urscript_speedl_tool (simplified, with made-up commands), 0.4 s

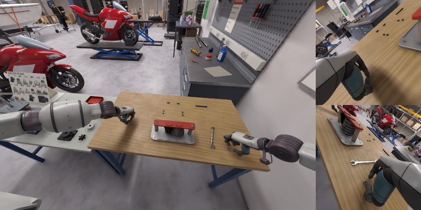R 459 649 283, 1 100 0, -42 0 91, 10, tips 24 36 133, 26 80 135, 9 55 93. L -215 657 503, 1 100 0, -44 1 -90, 0, tips 24 -41 134, 27 -69 136, 9 -55 79. Base. Camera 670, 0 70 72, 100 0 0

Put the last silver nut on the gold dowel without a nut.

right: speedl(in_tool([0.000, 0.000, 0.000, 0.00, 0.00, 0.00]), a=5)
right: rq_move(233)
right: set_thumb([0.000, 0.000, 0.000])
right: set_index([0.000, 0.000, 0.000])
right: set_middle([0.000, 0.000, 0.000])
left: speedl(in_tool([0.141, -0.006, -0.113, 0.00, -0.02, 0.07]), a=5)
left: rq_move(255)
left: set_thumb([0.000, 0.000, 0.000])
left: set_index([0.000, 0.000, 0.000])
left: set_middle([0.000, 0.000, 0.000])
set_base([0.000, 0.000, 0.000])
